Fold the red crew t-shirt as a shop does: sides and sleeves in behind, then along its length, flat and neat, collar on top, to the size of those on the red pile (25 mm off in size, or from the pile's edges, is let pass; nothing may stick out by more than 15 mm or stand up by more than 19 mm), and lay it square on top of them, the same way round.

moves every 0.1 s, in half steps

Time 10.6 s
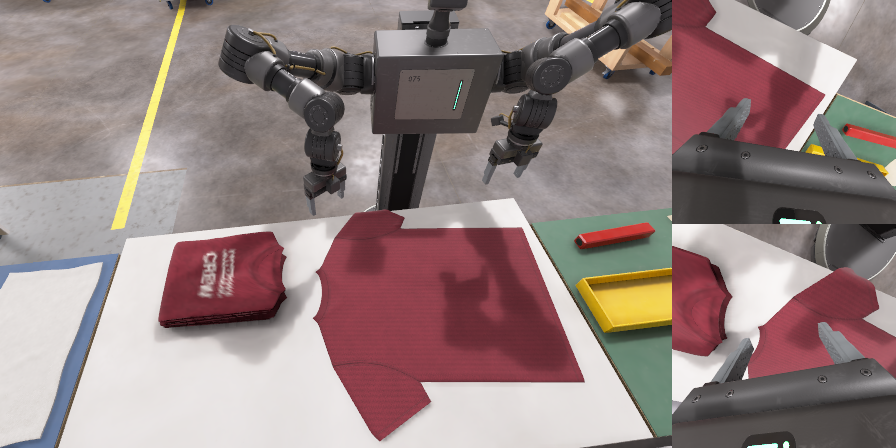C552 R488690418499600500576500564092e444597454 L614679428499600500597500526089e664575445

R523530513500460500497 L546536493499480498496e550550474
R523530516499460498500 L542536494499480498500
R523530516499460498497 L540534495500480500497
R523530516500460500500e504522481 L540534495500480500500e539540486
R523528516500460500497e503530476 L538534496500480500496e542548484
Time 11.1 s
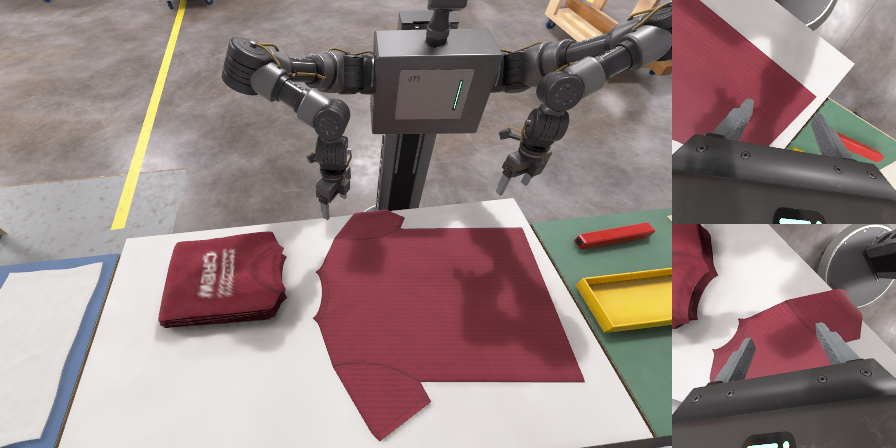C552 R494698421500600500551500586082e445602449 L624688426500600500591500542078e675585441

R524528518502460499500 L537536494500482500500e536546485
R524528518500460500496 L534536494500482500496e529538490
R522528519500462500500 L530534494499482498500e529540490
R521526520500462500497 L529534497499482498497e533548488
R521526520500462500500 L528534495500482500500
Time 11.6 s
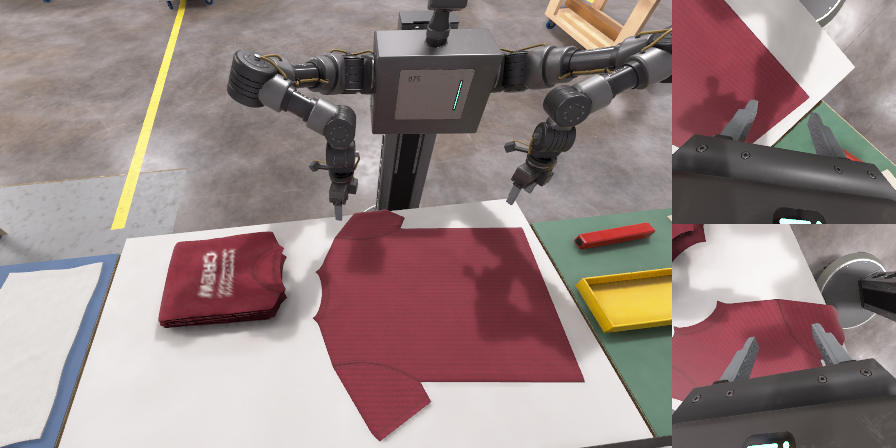C552 R499704426500600500520500598076e448607444 L631696425500600500584500555071e683596438

R522526522500460500497 L527534494500482500497
R522526519500462500500 L525534495500482500500
R521526520500462500497 L524534496500484500497e524538496
R521526520500462500500 L522534497500484500500e524540496
R520524523500462500497 L521534498500484500497
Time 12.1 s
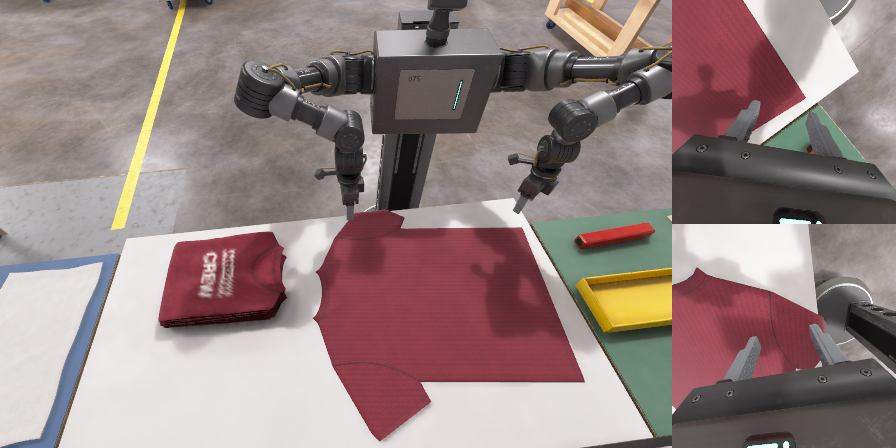C552 R504711431500600500488500599066e452611439 L637705424500600500575500566062e689605437

R519524521502462499500 L519534497500486500500e518540495
R518524519500462500500 L518534498500486500497e521546495
R518524519500464500500 L515534497499486498500e520544494
R519524521500464500495 L515534497499486498500e514534495
R518524519500464500500 L515532497500488500500e512524499
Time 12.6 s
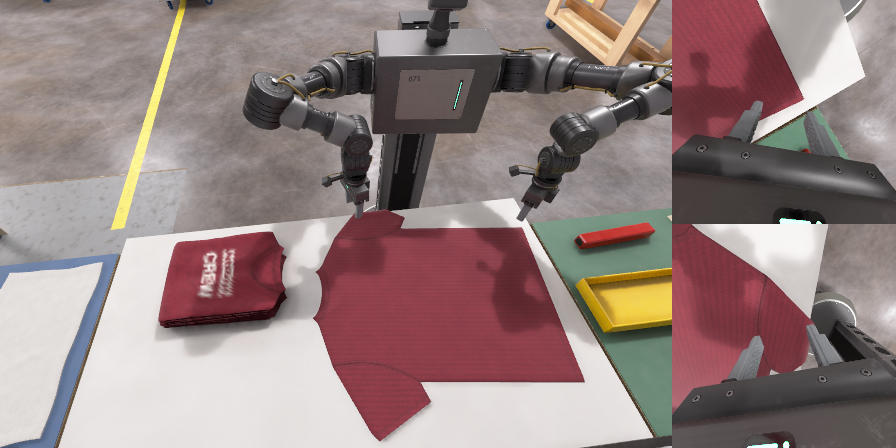C552 R509717435500600500458500591062e457615434 L642713423500600500567500575059e693615436

R516524520500464500500 L513532498500488500496e509524499
R515524519500466500500 L511532498500488500500e508524497
R517524518502466499495 L509532499500488500500
R515524519502466499500 L509532499498490501500
R515522519499466498500 L509532499498490501496
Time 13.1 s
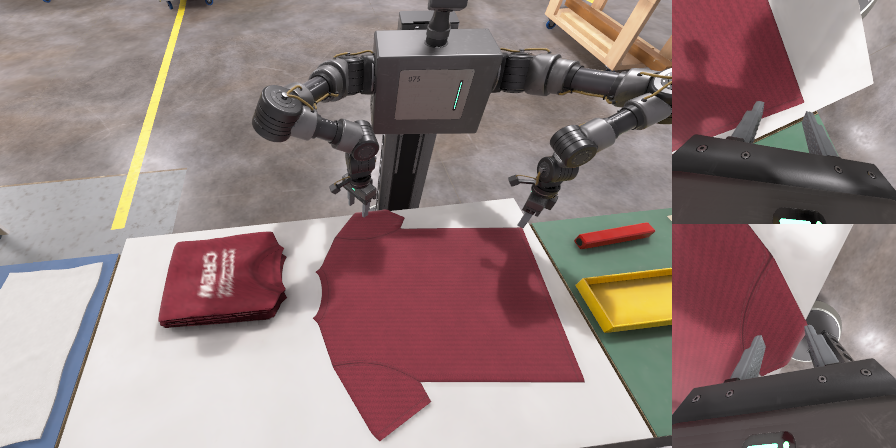C552 R512722439500600501436499577057e462621429 L644720423500600500560500580055e695621435

R515522519499466498500 L509532499500492500500e505534497
R513522515500466500497 L506532498500492500500e508542497
R512524514500466500500 L504532499500494500500e505540497
R510524515500468500500 L504532499500494500500
R510524515500468500500 L504530499500494500500
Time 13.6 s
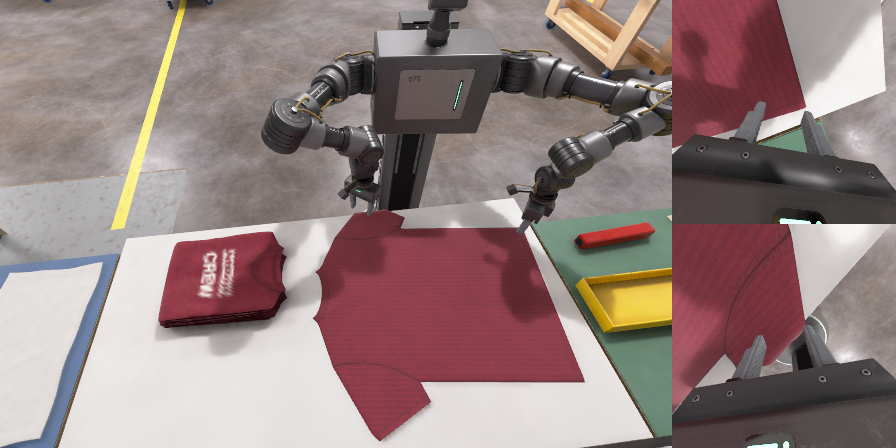C552 R516728444500600500416500554054e466627425 L645729422500600501554500584051e697629435

R510524515500468500500 L503530501500494500497
R508524512500468500500 L504528499
R507522510500470500497 L503526501500498500500
R506524508500470500500e516522492 L502524499500498500500
R506522508500472500500 L500520500
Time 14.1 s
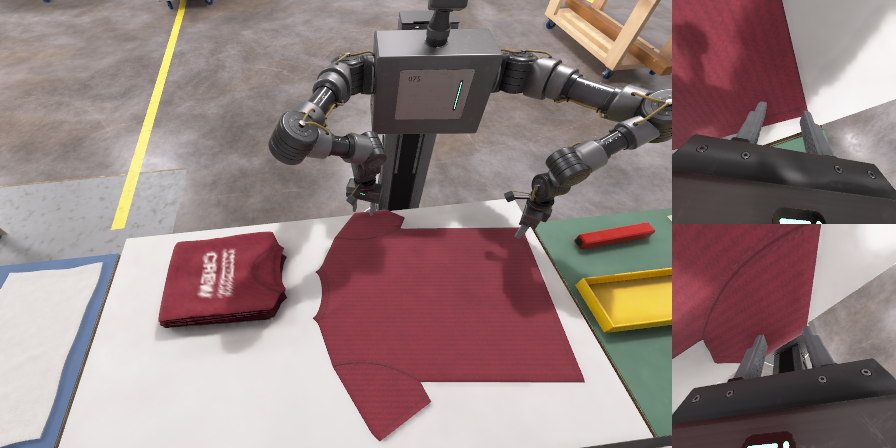C552 R517734446500600500405500530051e470634423 L646735422500600501552500585048e697634434

R504522507500474500500 L500518500
R503518505500478500500 L500514500
R503516505500482500500 L500512500
R502512503499486498500 L500508500
R501508502500490500500 L500506500
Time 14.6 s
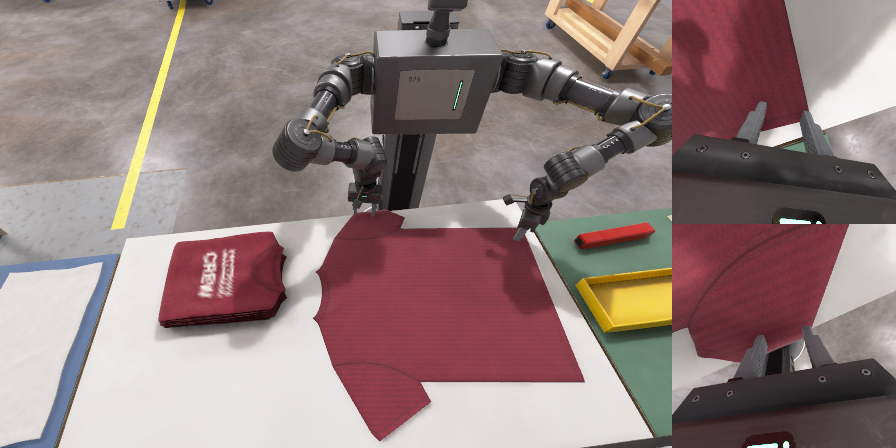C552 R518738447500600500401500514051e472638422 L646738422500600501552500585048e697636433

R500504500500494500500
R500502500
hold
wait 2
R500502500 L498502501
R500506500 L498508501
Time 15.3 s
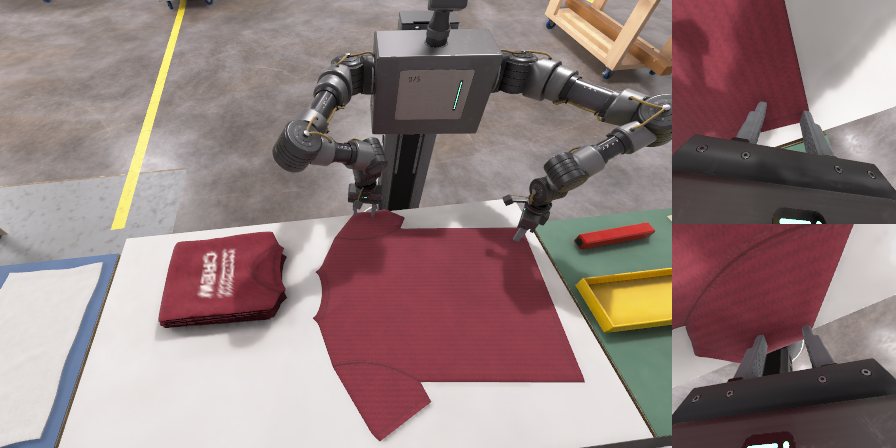C552 R518738447500600500401500512051e472639422 L646738422500600500552500585048e696637433

R501510497 L500512500
R501512497 L500514500
R501512497 L500512500
R500510500 L500510500
hold
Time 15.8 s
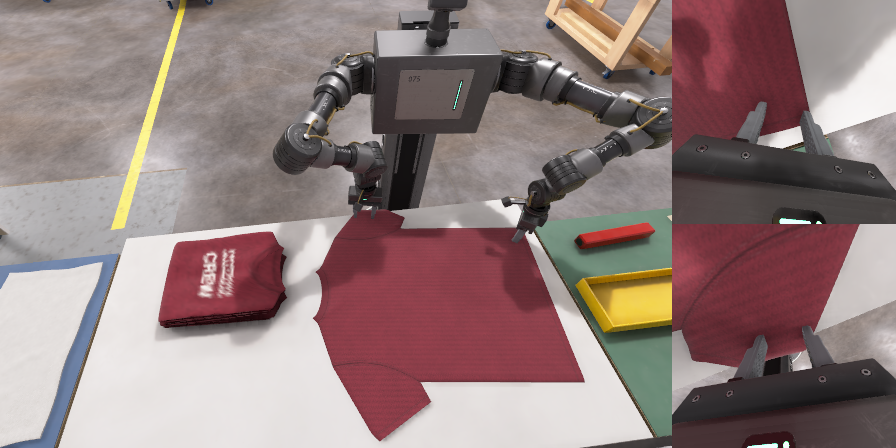C552 R518741447500600500401500512050e471642422 L646741422500600500552500585048e696639433

R500506500 L500506500500498500500
hold
L500506500500500500500
R500504500500500500493 L500504500500500500494
R502504499 L499504498
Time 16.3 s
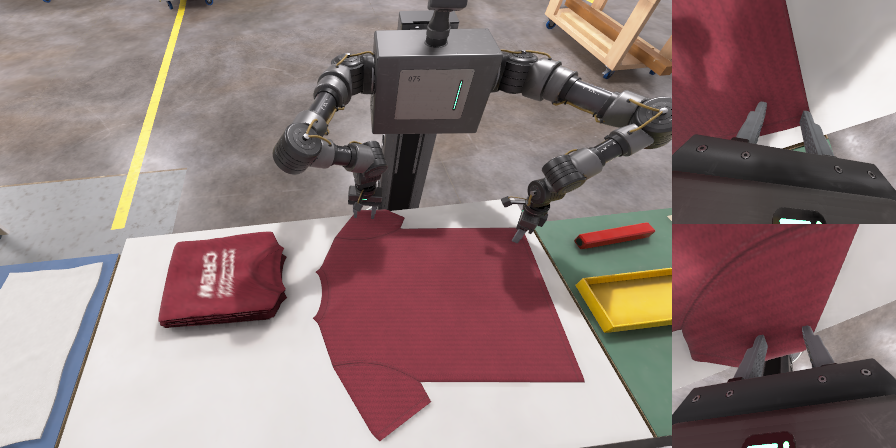C552 R518741447500600500401500512050e471642422 L646741422500600500551500586046e696639433

R504504499500500500490 L498504497500500500490
R504504499500500500494 L498504494
R504504499500500500490 L498504494500500500494
R504504499500500500494 L497504492
R506504498501500502496 L496506493500500500495
